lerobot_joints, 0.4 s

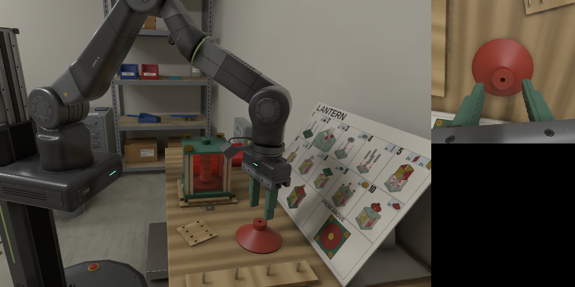R joints 5 55 64 0 61 135, 667 -122 80, 0 0 -100, -64 77 0, 46. Torso joints 479. Base. Camera 688 -660 406, -22 92 -32, 97 24 3
{"j1.pos": 5.3, "j2.pos": 55.3, "j3.pos": 64.1, "j4.pos": 0.0, "j5.pos": 60.5, "j6.pos": 135.0, "grip.pos": 42, "t1.pos": 479.2, "forward.pos": 0.0, "left.pos": 0.0, "turn_left.pos": 0.0}

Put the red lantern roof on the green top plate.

{"j1.pos": 5.3, "j2.pos": 55.7, "j3.pos": 64.1, "j4.pos": 0.0, "j5.pos": 60.1, "j6.pos": 135.0, "grip.pos": 42, "t1.pos": 479.1, "forward.pos": -0.1, "left.pos": 0.0, "turn_left.pos": 0.0}
